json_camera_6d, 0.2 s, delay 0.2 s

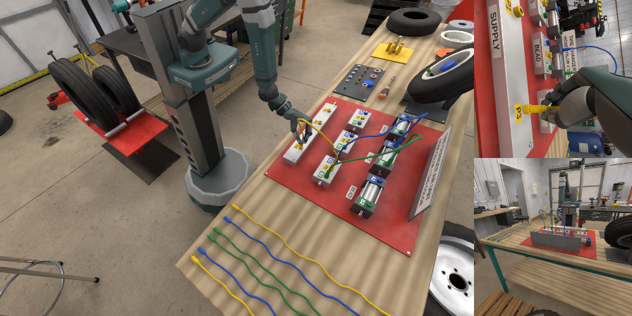R 262 -69 850, 15 95 27, 97 -9 -23, 0, tips 15 37 124, 25 56 127, 6 44 123. Base. Camera 1570, -8 -62 -78
{"arm": {"position": [0.262, -0.069, 0.850], "rotation": [0.198, -0.292, 0.936, 0.968, -0.089, -0.233], "gripper": 0.000, "thumb": [0.015, 0.037, 0.124], "index": [0.025, 0.056, 0.127], "middle": [0.006, 0.044, 0.123]}, "base": [0.000, 0.000, 0.000]}

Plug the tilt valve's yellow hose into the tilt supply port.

{"arm": {"position": [0.263, -0.058, 0.864], "rotation": [0.196, -0.295, 0.935, 0.969, -0.090, -0.231], "gripper": 0.000, "thumb": [0.017, 0.057, 0.117], "index": [0.021, 0.041, 0.121], "middle": [0.005, 0.038, 0.120]}, "base": [0.000, 0.000, 0.000]}
